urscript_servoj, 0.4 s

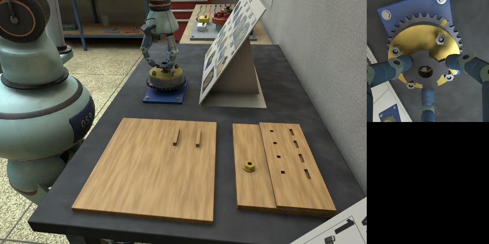R joints -23 7 134 -5 33 -107, 293 127 959, -1 0 -100, -70 72 0, 47, tips 0 -30 146, 28 16 146, -27 16 146. Torso joints 282. Base. Camera 443 -610 1246, -11 82 -57, 99 11 -3
servoj([-0.3962, 0.1199, 2.3386, -0.0932, 0.5704, -1.8724])
rq_move(171)
set_thumb([0.000, -0.030, 0.146])
set_index([0.028, 0.016, 0.146])
set_middle([-0.027, 0.016, 0.146])
set_torso([0.282])
set_base([0.000, 0.000, 0.0000])

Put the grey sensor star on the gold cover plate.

servoj([-0.3972, 0.1271, 2.3363, -0.1044, 0.5644, -1.8742])
rq_move(198)
set_thumb([0.000, -0.021, 0.143])
set_index([0.017, 0.009, 0.142])
set_middle([-0.017, 0.010, 0.142])
